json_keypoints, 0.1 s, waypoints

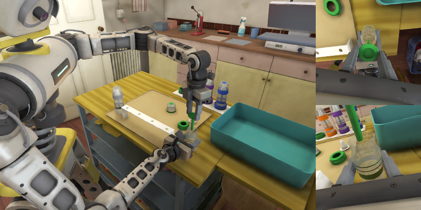R 508 103 54, 72 67 -19, 68 -73 0, 51. L 502 100 181, -1 0 -100, 41 -91 0, 39. Base. Camera 337 -503 603, 4 85 -53, 100 -6 -2
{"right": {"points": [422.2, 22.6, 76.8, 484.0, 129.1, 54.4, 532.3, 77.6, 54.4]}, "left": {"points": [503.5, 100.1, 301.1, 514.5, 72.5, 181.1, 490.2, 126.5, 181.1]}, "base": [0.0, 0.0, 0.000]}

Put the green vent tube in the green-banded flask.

{"right": {"points": [422.7, 22.4, 75.4, 488.0, 125.0, 53.5, 528.4, 82.5, 53.6]}, "left": {"points": [501.2, 99.0, 255.6, 513.2, 73.7, 135.7, 490.2, 123.9, 135.5]}, "base": [0.1, 0.0, 0.000]}
